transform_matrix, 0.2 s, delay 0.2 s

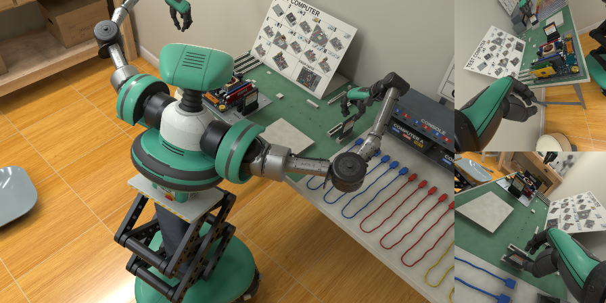R 498 -390 967, -1 2 -100, 26 97 2, 19, tips 15 30 124, 23 64 126, 6 64 125, -10 40 66, -22 39 59. L 543 403 1023, 0 1 -100, -26 97 1, 6, tips 15 -37 125, 23 -57 126, 6 -57 125, -10 -40 66, -21 -39 60. Base. Camera -629 -651 1964, 55 39 -74, 57 -82 -1
right matrix: -0.966 0.258 -0.007 0.498 0.258 0.966 0.019 -0.390 0.012 0.016 -1.000 0.967; gripper: 0.019; thumb: 0.015 0.030 0.124; index: 0.023 0.064 0.126; middle: 0.006 0.064 0.125; ring: -0.010 0.040 0.066; little: -0.022 0.039 0.059
left matrix: -0.966 -0.259 0.002 0.543 -0.259 0.966 0.006 0.403 -0.004 0.006 -1.000 1.023; gripper: 0.006; thumb: 0.015 -0.037 0.125; index: 0.023 -0.057 0.126; middle: 0.006 -0.057 0.125; ring: -0.010 -0.040 0.066; little: -0.021 -0.039 0.060
base: 0.000 0.000 0.000

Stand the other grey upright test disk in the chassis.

right matrix: -0.966 0.258 0.012 0.499 0.258 0.966 0.032 -0.390 -0.003 0.034 -0.999 0.963; thumb: 0.015 0.029 0.125; middle: 0.006 0.064 0.126; little: -0.021 0.039 0.060
left matrix: -0.966 -0.259 0.002 0.543 -0.258 0.966 0.006 0.403 -0.004 0.006 -1.000 1.023; thumb: 0.015 -0.036 0.125; middle: 0.006 -0.058 0.126
